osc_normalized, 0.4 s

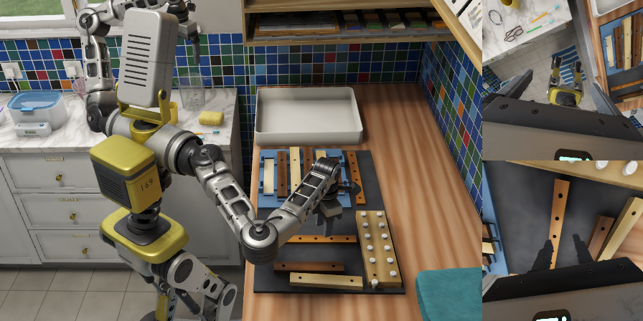R 207 -498 88, 0 0 -100, -53 -85 0, 40. L 322 111 427, 0 0 -100, 0 -100 0, 110. Base. Camera -727 -1005 1132, 61 52 -60, 62 -78 -6

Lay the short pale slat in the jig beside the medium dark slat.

[-0.323, -0.265, -0.003, 0.009, 0.003, -0.431, 0.28, 0.000, 0.000, 0.000, 0.000, 0.000, 0.000, -1.00, 0.000, 0.000, 0.000]
